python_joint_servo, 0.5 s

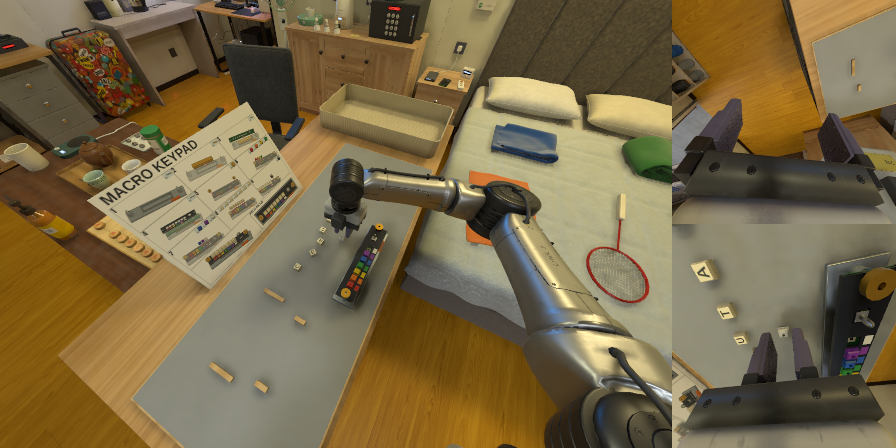R joints 71 46 -73 104 78 -97 113, 518 -231 62, 0 0 -100, -84 -54 0, 22. L joints 159 74 -129 117 117 -108 41, 351 408 338, 0 0 -100, 0 -100 0, 94. Torso joints 282. Base. Head -30 54. Camera 223 -36 571, 51 -29 -81, -50 -87 0
right.servo_j([1.235, 0.798, -1.267, 1.818, 1.363, -1.684, 1.974])
right.gripper.move(0.022)
left.servo_j([2.768, 1.298, -2.247, 2.049, 2.050, -1.880, 0.723])
left.gripper.move(0.094)
torso.move(0.282)
base.move(0.000, 0.000, 0.000)
head.move(-0.518, 0.947)

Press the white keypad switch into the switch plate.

right.servo_j([1.227, 0.794, -1.271, 1.807, 1.348, -1.672, 1.967])
head.move(-0.516, 0.947)
